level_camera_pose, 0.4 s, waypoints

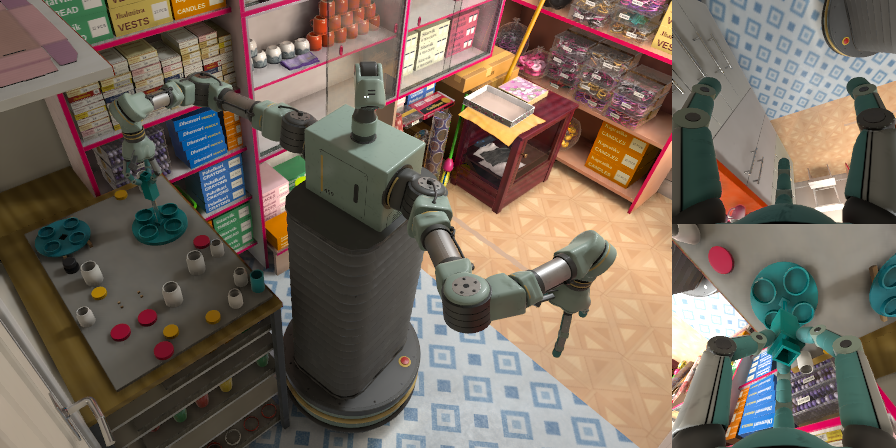R -543 1053 1248, 0 100 1, -91 0 40, 29, tips 0 -20 145, 22 12 146, -20 12 146. L 533 1026 728, 0 100 0, -76 0 66, 142, tips 0 82 147, 71 -41 147, -71 -41 147. Base. Camera 1270, 2 70 71, 100 -3 0
R364763562500600501409500540029t500500500i500500500m500500500 L633757432500600500424500566142t500500500i500500500m500500500 B500500500

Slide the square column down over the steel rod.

R364783562500600500408500540015t500511495i478491489m521492490
